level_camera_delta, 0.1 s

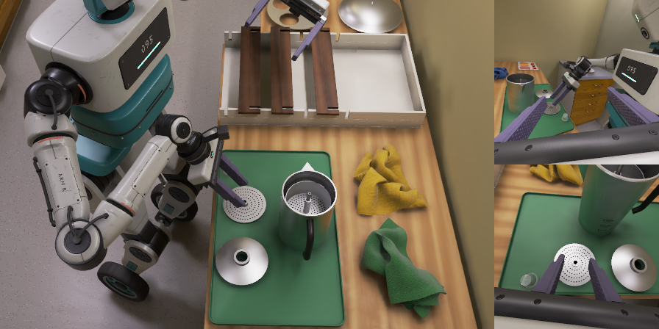R -13 1080 702, 54 84 -7, -13 0 -99, 51. L 66 857 1001, -53 18 -83, -82 -34 46, 128. Camera 1146, 0 81 59, 100 0 0

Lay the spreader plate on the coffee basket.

R502505500500499500495
